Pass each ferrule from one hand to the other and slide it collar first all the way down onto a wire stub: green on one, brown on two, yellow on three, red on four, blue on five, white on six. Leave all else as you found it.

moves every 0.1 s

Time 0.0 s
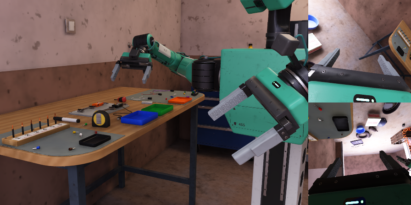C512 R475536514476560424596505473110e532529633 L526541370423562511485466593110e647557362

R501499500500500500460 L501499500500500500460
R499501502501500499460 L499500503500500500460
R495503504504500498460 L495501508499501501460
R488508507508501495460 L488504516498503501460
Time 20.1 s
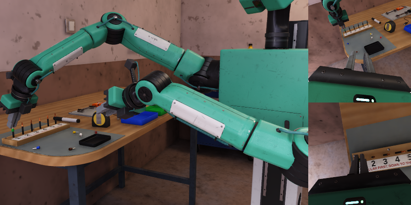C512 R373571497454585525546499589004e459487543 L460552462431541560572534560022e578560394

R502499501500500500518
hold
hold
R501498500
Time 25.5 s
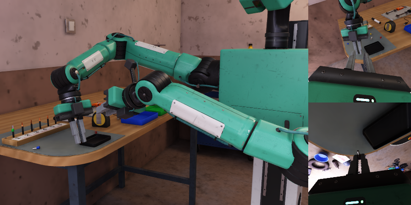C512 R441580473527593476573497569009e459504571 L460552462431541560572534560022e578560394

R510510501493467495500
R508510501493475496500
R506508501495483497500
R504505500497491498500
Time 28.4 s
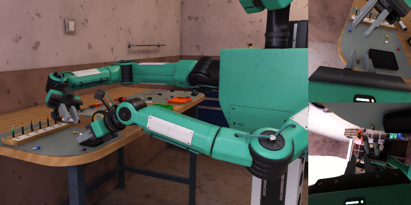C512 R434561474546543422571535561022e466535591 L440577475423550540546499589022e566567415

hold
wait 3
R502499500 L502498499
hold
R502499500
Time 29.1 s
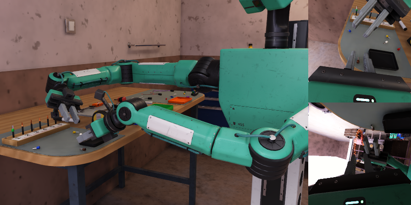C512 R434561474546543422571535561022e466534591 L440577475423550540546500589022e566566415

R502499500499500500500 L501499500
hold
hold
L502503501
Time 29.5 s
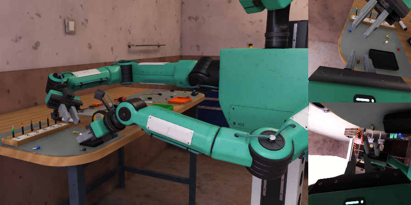C512 R434562473546542422571535561022e466534591 L440577475423550540546500589022e566566415

L502507501
L501511500
L501512500
L502512501
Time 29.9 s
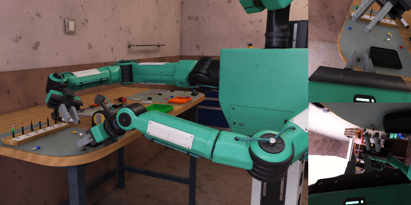C512 R434562473546542422571535561022e466535591 L440581475423550540546500589022e566569416

L502509501
L501505500
L501501500500500500484
hold
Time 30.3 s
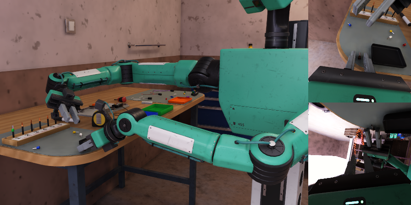C512 R434562473546542422571535561022e466535591 L440584475423550540546500589019e567570416

hold
L502499500
hold
L502495500
L503490498499501500500
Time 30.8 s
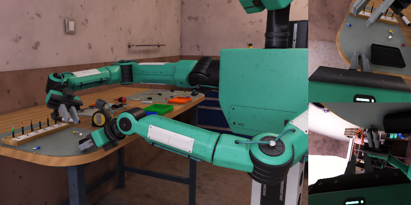C512 R434562473546542422571535561022e466535591 L440583475423550540546500589008e567570416

L507478492498504502500
L511467485496507505500
L512461482494511508500
L510461482491516511500
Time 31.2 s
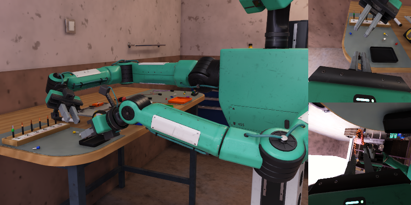C512 R435561473546542422571535561022e466534591 L444570469424547546557511582008e569565408

L503465488490518512500
L496472496490518512500
L490481505492516510500
L489489509494511508500
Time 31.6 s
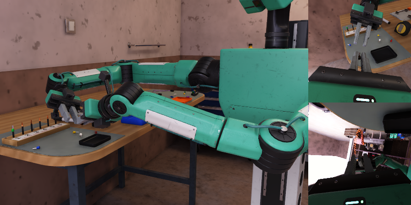C512 R434562474546542422571535561022e466535591 L441560468430542558571530563008e567559408

L493494507496506505500
L498497503
hold
hold
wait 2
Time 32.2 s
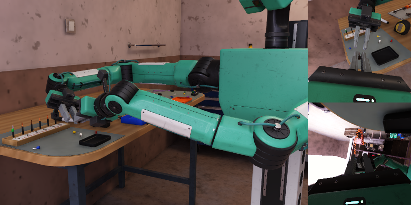C512 R434562473546542422571535561022e466535591 L439559469431541560572534560008e564558411

hold
R504498498
R506499495
R508499492
R509499491
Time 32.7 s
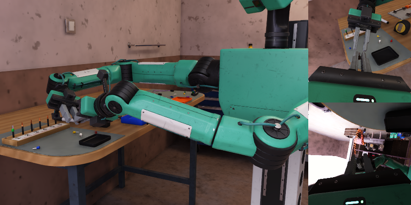C512 R436562471546542422571535561022e466533591 L439559469431541560572534560008e564558411

R508499492
R506499493
R505499496
R504499499500500500478
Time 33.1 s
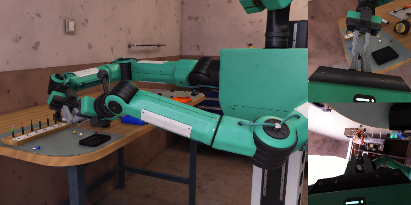C512 R438562468546542422571535561022e465531589 L439559469431541560572534560008e564558411

R502499500
hold
hold
L502498501500501500513
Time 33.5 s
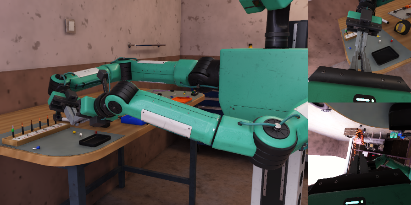C512 R438562468547542422571535561004e465531589 L439559469431541559572534560008e564558411

hold
hold
hold
R502498501 L502499499
R501498502 L503499497
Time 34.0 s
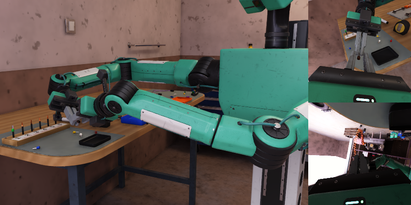C512 R438562468546542422571535561004e465531589 L440559469432541560573534560021e564558411

R499498504501500501500 L506498495
R493498508503501504500 L513497489500499500500
R486497513506502507500 L519496483501497499500
R479497516511502511500 L526496476504494496500e520509475
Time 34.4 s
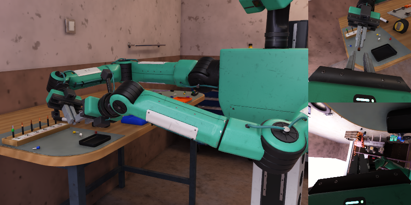C512 R435562471543548423570536562004e465533590 L444559465431542559572533561021e568559406

R473497518515502515500 L531496472506490494500
R469497519519502519500 L538496467508486491500
R466497521522502521500 L543496463509484489500
R465497521523502521500 L544497463510483489500
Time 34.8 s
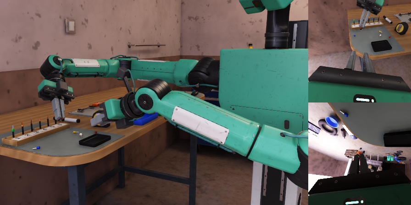C512 R421561479525575438563537569004e464528588 L459558451426545550561517577021e582562390

R464498522523502521500e492474484 L540497466509484490500
R463500523524502521500e494474485 L531497474507488491500
R463502523525501521500e493472481 L522498482505492494500
R463502523525501520500 L512499491503495497500
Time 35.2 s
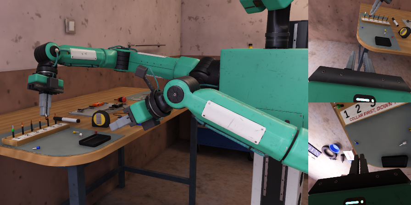C512 R404561489497594467554529579004e462518582 L473557439423549540547502588021e594562380

R463502523525501519500 L506500496501498498500
R463501524525501519500
R464502524526501519500
R469502521524501516500
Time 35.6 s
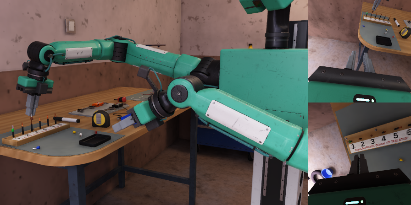C512 R388562499470595502550514586004e460506573 L474557438423550539545500589021e595562380

R474502518521500513500e495484475
R481501513515500510500
R488501509510500507500
R495500505505500504500
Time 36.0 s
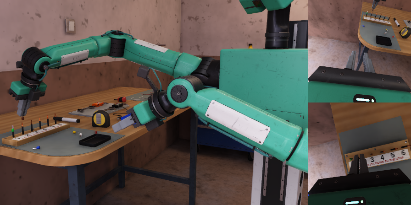C512 R378563505456587524549501587004e458501566 L474557438423550539545500589021e595562380

hold
R501499501
hold
hold
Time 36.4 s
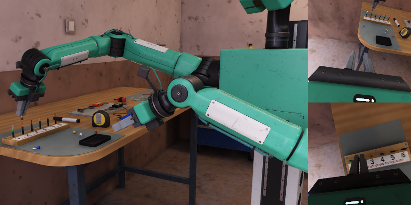C512 R378563505455586525549501587004e458501565 L474557438423550539545500589021e595562380

hold
R502499500501500500500
R502500500
R501503500501500501500
R501505500501500501500
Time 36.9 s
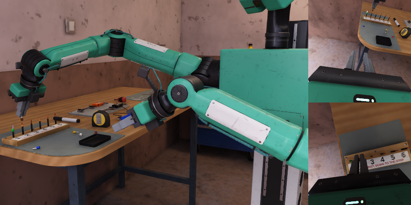C512 R378564505455586526549500587004e458501565 L474557438423550539545500589021e595562380

R502507500
R502508500
R501508501
R501508501
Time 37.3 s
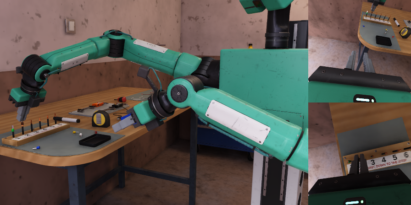C512 R378568505455585526549499587004e457502564 L474557438423550539545500589021e595562380

R502507501
R502505500
R502503500
R502501500
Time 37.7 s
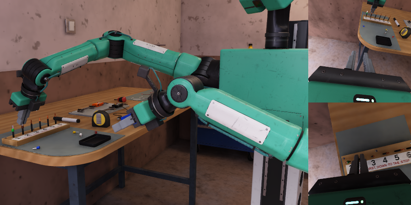C512 R378571505455585526549499587004e457502563 L474557438423550539545500589021e595562380

hold
hold
R502500501500500500518
hold
hold
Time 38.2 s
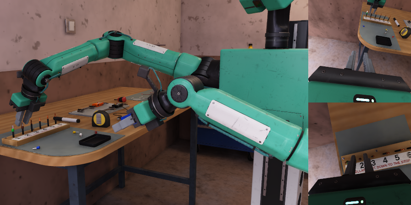C512 R378572505454585526549499587022e457503564 L474557438423550539545500589021e595562380

hold
R502495500
R502492499
R504486499500501500500
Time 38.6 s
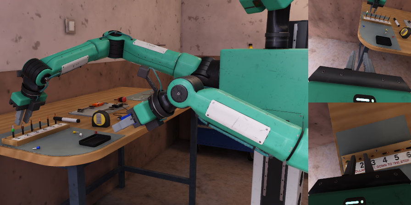C512 R378570505455585526549499587022e457502564 L474557438423550539545500589021e595562380

R507480499499503500500
R512481500495508500500
R516487503492515499500
R520497507489524498500e501507509
